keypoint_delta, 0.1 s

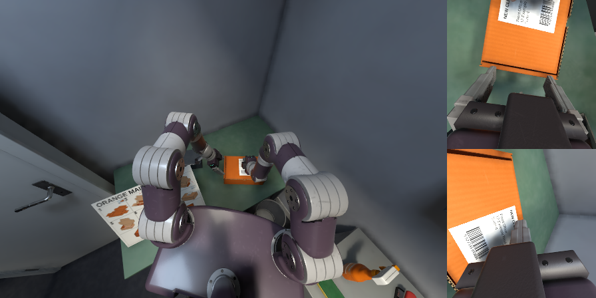R 134 773 474, -14 64 76, 1 -76 65, 0. L -9 789 441, 48 88 1, -1 2 -100, 94. Base. Head 12 54. Camera 1668, 0 81 58, 100 0 0

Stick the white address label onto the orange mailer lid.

R487513516531506500530499505 L501511500494504499494504499 B500500500
